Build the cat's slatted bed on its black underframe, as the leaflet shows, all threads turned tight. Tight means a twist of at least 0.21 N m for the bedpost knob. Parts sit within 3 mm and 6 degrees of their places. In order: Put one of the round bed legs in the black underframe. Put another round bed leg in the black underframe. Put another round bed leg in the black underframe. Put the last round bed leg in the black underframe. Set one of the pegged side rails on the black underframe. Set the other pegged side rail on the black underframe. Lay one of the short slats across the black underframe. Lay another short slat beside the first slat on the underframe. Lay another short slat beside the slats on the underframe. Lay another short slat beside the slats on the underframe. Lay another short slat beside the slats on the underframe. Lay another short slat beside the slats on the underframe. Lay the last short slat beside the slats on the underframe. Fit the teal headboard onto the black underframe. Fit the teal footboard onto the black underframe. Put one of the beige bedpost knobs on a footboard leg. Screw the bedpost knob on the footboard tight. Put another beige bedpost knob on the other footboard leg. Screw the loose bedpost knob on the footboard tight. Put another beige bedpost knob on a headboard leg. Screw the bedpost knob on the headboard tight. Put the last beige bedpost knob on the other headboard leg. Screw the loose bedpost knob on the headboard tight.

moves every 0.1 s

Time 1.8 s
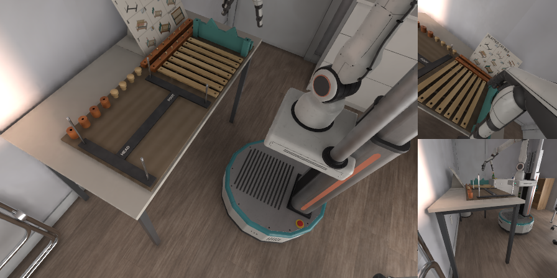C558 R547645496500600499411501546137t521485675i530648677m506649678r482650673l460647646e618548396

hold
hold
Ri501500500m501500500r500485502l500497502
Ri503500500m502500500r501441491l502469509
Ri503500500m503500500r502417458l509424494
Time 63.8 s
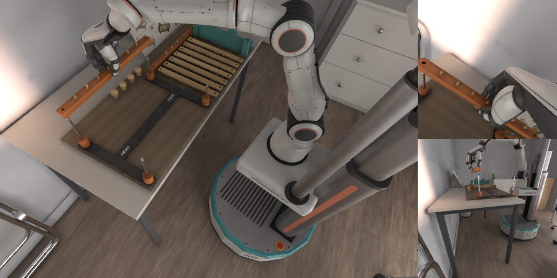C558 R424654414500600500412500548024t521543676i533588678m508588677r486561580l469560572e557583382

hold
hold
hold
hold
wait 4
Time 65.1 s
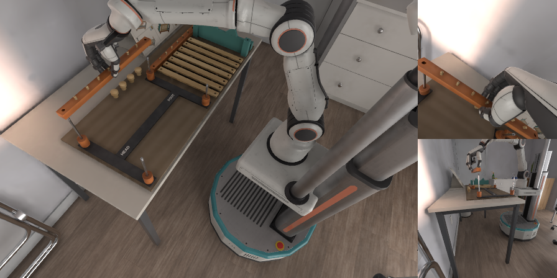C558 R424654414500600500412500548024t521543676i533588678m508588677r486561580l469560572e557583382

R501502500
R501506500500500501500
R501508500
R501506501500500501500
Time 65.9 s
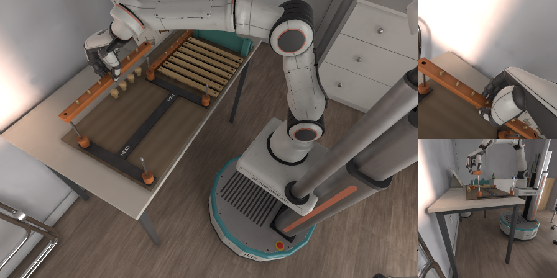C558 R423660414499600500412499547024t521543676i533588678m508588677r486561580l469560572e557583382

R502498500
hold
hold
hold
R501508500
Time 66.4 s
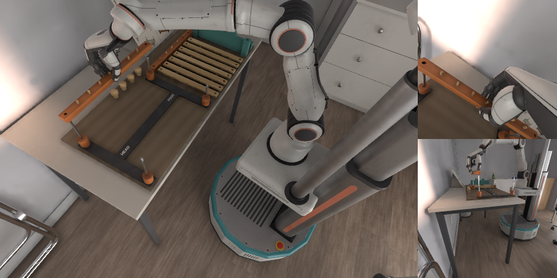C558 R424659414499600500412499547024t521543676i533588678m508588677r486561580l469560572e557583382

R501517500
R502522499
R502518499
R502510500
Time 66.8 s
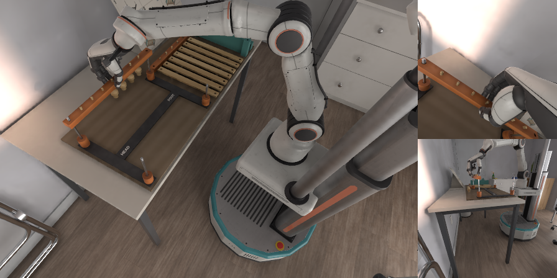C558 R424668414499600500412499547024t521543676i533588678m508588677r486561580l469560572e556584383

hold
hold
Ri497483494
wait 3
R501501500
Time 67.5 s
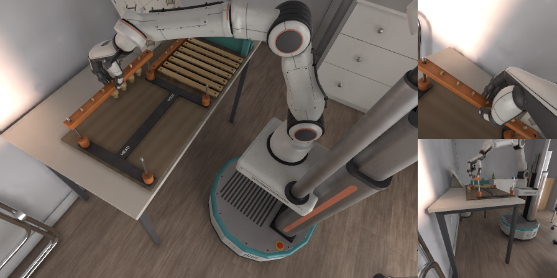C558 R424669414499600500412499547024t521543676i533588678m508588677r486561580l469560572e556584383

R501504500
R502506500
R502504500
R501501500501500501500
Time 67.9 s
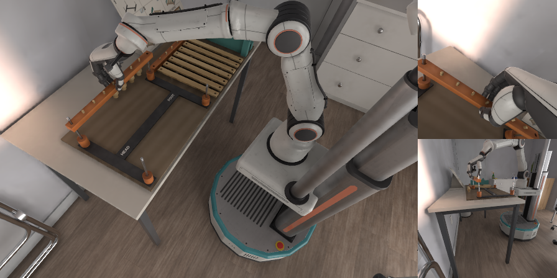C558 R424672414499600500412499547024t521543676i533588678m508588677r486561580l469560572e555584383

hold
hold
hold
R502499500
hold
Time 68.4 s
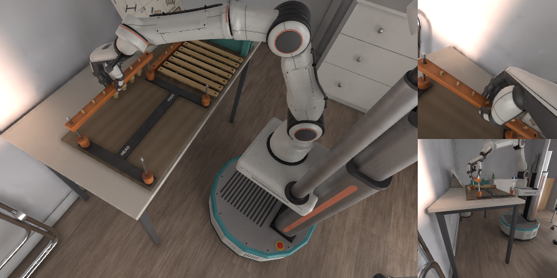C558 R424672414498600501412498547024t521543676i533588678m508588677r486561580l469560572e556584383

hold
hold
R501509500
R501521500
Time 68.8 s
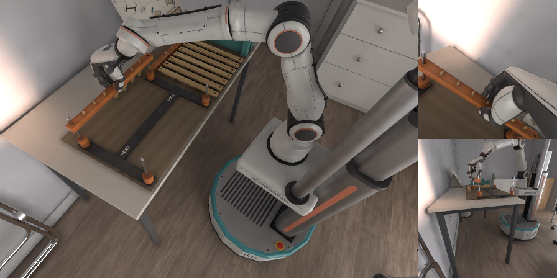C558 R424675414498600501412498547024t521543676i533588678m508588677r486561580l469560572e555584383

R501532499
R501533499
R502526500
R502517500t502531489
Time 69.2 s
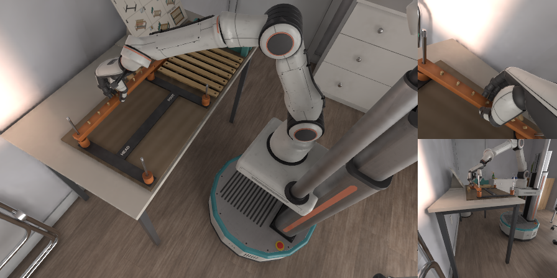C558 R424688413498600500412498547024t521543676i533588678m508588677r486561580l469560572e552586383

R502507500
R501501500
hold
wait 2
Rt501516496i499491498m500492497
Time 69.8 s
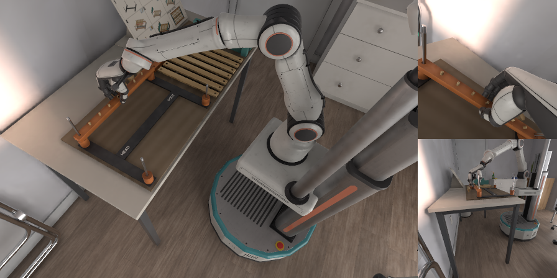C558 R424689413498600500412498547024t521543676i533588678m508588677r486561580l469560572e551587383

R501499500t501500500i500499500m500499500
Rt500499500i500501500m500501500
Rt500499500i500502500m500502500
R502499500t500499500i500502500m500502500
Rt500498500i500503500m500503500
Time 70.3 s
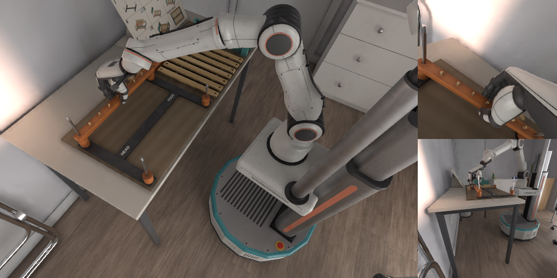C558 R424689413498600501412498547029t521540676i533591678m508591678r486561580l469560572e551587383

Rt500496500i500505500m500505500r500499502l501497503
Rt500497500i501504500r500497509l500498504
R501497500i501503500r500499507l501497508
R501488500r500499504l500500505
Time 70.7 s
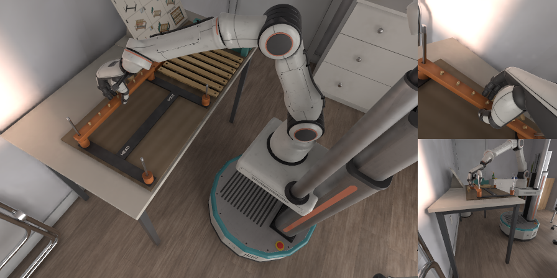C558 R424689413498600501412498547037t521537676i533595678m508595678r486559587l469557577e551587383

R502476501r500500503l501500503
R506462507l501500502
R510456514t501502500i500498500m501498500r500499506l501499505
R515459525t501504500i500496500m501495500
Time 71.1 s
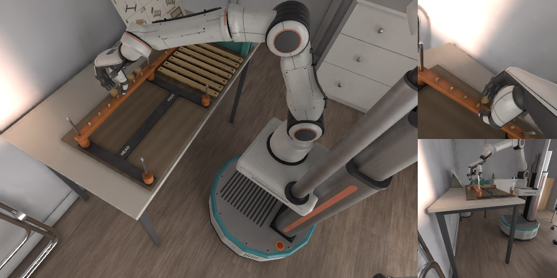C558 R425675416498600501412498547037t521537676i534595678m509595678r486558591l470556582e556584383

R519469535500500499500i500496500r500499503
R523482543t500504500i500495500m500495500
R525492547t500503500i500495500m500496500
R525498547t500503500
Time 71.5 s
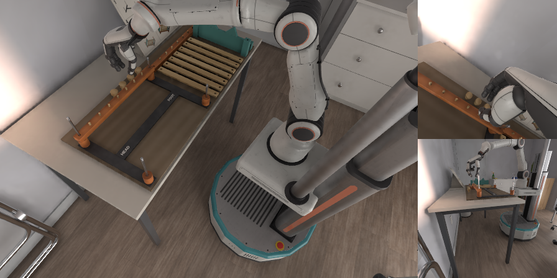C558 R434667434498600501412498547026t522542676i534589678m509589678r486557594l470556585e562582387

R526500548t500503500
R526501549t500501500i500499500m500499500
R526501549t500508498i499495499m499495499r500500497l500500497
R526501549t499500500i500499500m500499500r499500500l500499500
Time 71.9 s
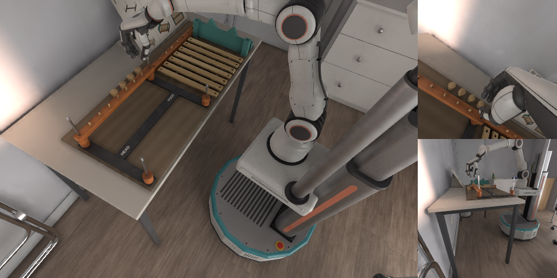C558 R443667455499600500412499547019t522546676i533586678m509586678r486557593l470556584e564582393

R525501548500500499500t500506499i500497499m500497499r500500499l501500499
R525501548t500498502i501503501m500503501r500500502l501500501
R525501548t500499501
R526501548t500497501l500500501
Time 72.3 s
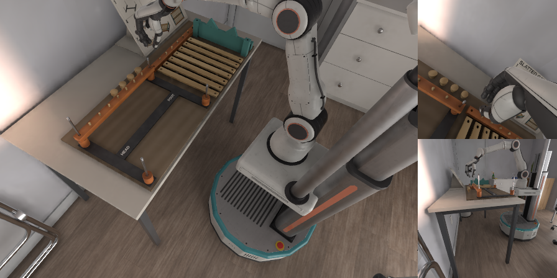C558 R453668477499600500412500547019t521547677i534587678m509586678r486557594l470556584e564584401

R526500548
R525501547
R525501547500501500500
R525502546
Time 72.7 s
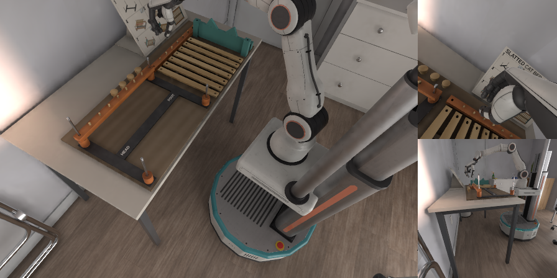C558 R463669498500600499412500547020t521546677i534587678m509587678r486557594l470556585e564589411

R524504546
R523513544
R521524539
R515535528501500499500
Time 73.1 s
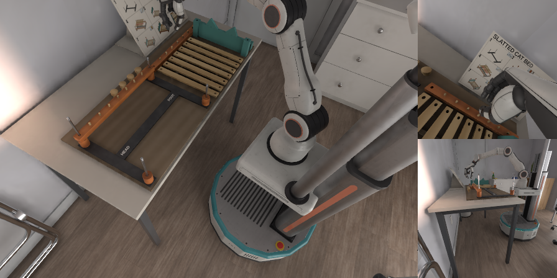C558 R472675517500600499412500547020t521546677i534587678m509587678r486557594l470556585e563596423

R509540518
R505535508
R502526502
R500512499
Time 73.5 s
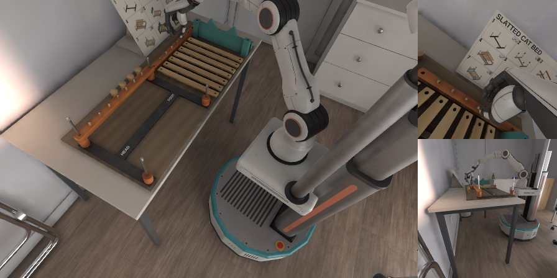C558 R474690523500600499412501547021t521546677i534587678m509587678r486557594l470556585e561601428

R500504498
hold
hold
hold
hold
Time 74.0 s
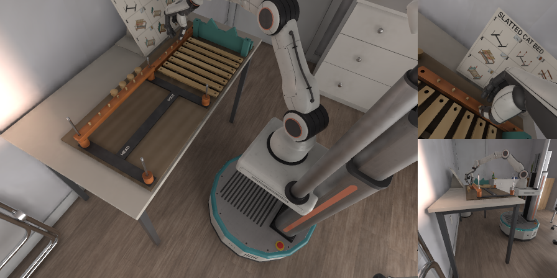C558 R474691523500600500412501547021t521546677i534587678m509587678r486557594l470556585e561601428

hold
R500499498
hold
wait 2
R501504499
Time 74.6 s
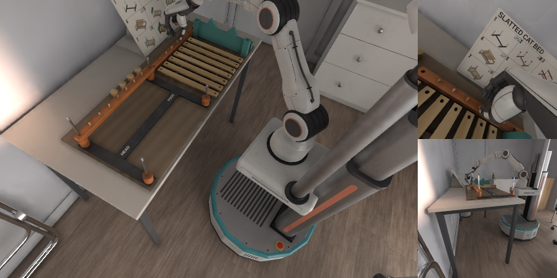C558 R474691522500600500412501547021t521546677i534587678m509587678r486557594l470556585e561601428

R501510499
R501513499
R500511499
R498506500
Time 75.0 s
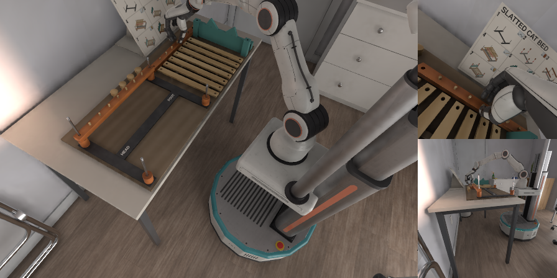C558 R474696522500600499412501547021t521546677i534587678m509587678r486557594l470556585e561602429

R495501502500500501500
R494498504
R494499504
R494499503
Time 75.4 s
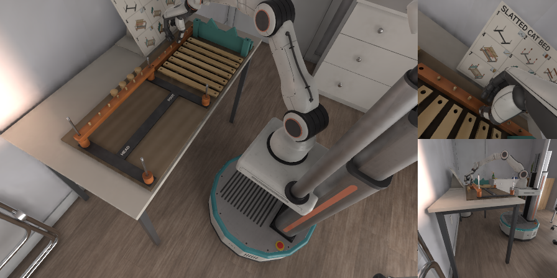C558 R472697524500600499412500547021t522545677i534587678m509587678r486557594l470556585e559604430

R495499502t500499500i500502500m500502500
R501496499t500496499i500505500m500505500
R507495495t500495499
R507495496
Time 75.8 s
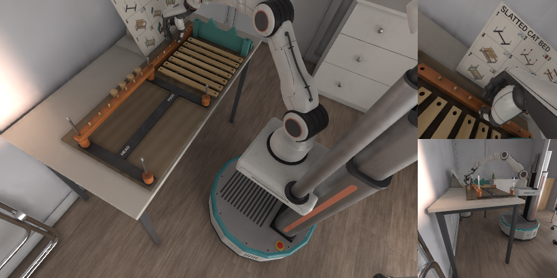C558 R472696523500600499412500547029t521541676i534591678m509591678r486557594l470556585e560604430

Rt500499500
hold
hold
hold
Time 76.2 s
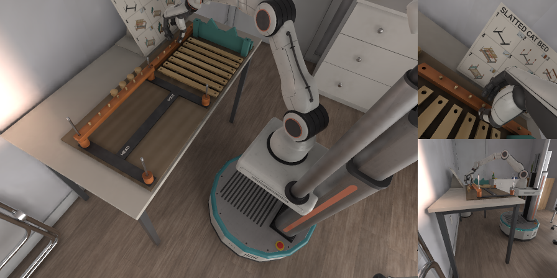C558 R472696523500600499412500547031t521540676i534592678m509592678r486557594l470556585e560603430

R501501499
R501504499
R501506499
R501506500
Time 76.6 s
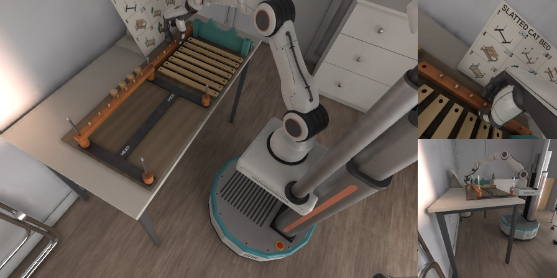C558 R472698523500600499412500547031t521540676i534592678m509592678r486557594l470556585e560604430

R501505500
R501505500
R501505499500501500500
R501505499t500502501i500496500m500497500
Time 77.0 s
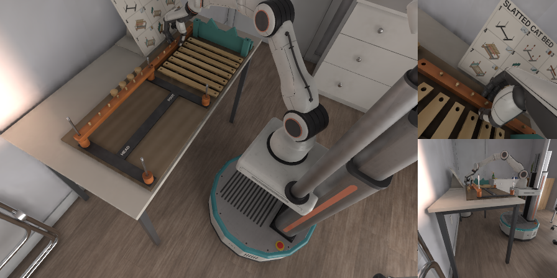C558 R473701523500600499412500548031t521541676i534592678m509592678r486557594l470556585e559604430

R501503499t500504501i500494500m500495500
R501501500t500501500i500494500m500495500
Rt500507498i499496498m500497498r500500499
Rt502521494i498491497m500492496r500500496l500500497
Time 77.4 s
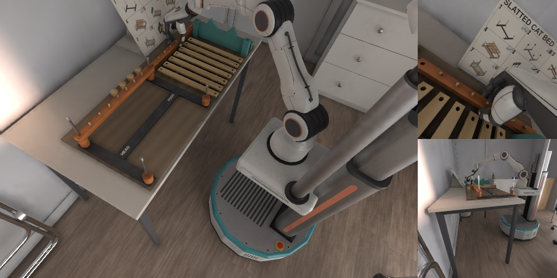C558 R473701523500600499412500548026t521541677i534588678m509589678r486557594l470556585e559605431

Rt503534489i497486495m499488494l501500496
Rt504536487i497484494m499485493r500500496l501501496
R500499499i497482494m499484493r500500496l501501496
Rr500500496
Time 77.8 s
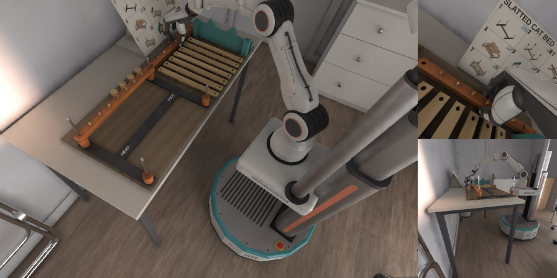C558 R473701523500600499412500548024t521544676i533588678m509589677r486557588l470557579e559605431

Rr500501496l501501497
Rr500501496l500501497
R501497499
R501488499r499501496l500501497
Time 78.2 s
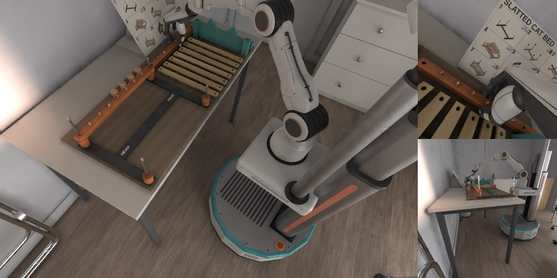C558 R473701523500600499412500548024t521544676i533589678m509589677r486558584l470558576e559605431

R500476500
R500461500r500501497l500501497
R501452498m499484494r500502498l500501498
R501448495
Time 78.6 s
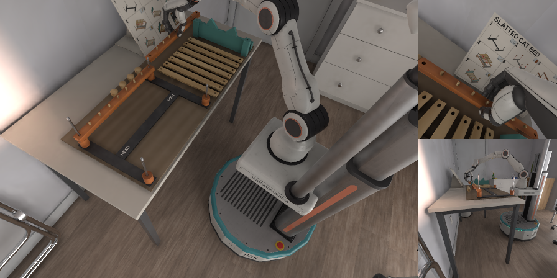C558 R473684523499600499412500548024t521544676i533589678m509589678r486559580l469559572e561601428

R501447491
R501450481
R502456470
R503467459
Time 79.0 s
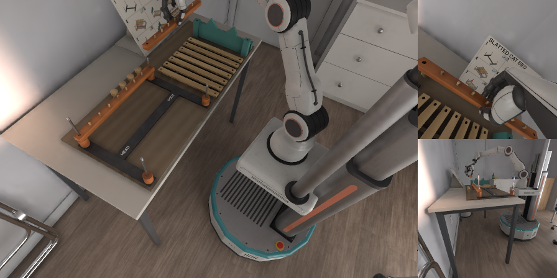C558 R474665514499600500412500548024t521544676i533589678m508589678r486560580l469559572e565593420

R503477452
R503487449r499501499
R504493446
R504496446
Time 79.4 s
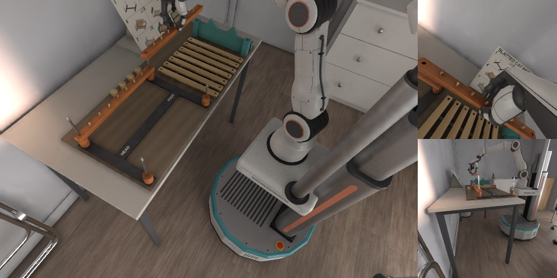C558 R476660492499600500413499549024t521544676i533589678m508589678r485560579l469560572e573582404

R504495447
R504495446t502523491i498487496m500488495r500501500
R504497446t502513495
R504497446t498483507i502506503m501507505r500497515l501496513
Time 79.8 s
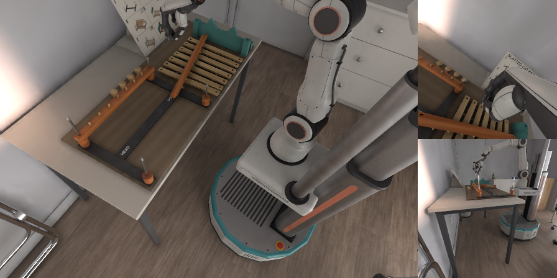C558 R478658469499600500413499548000t523565671i532578676m508575673r486561580l469559573e582576389

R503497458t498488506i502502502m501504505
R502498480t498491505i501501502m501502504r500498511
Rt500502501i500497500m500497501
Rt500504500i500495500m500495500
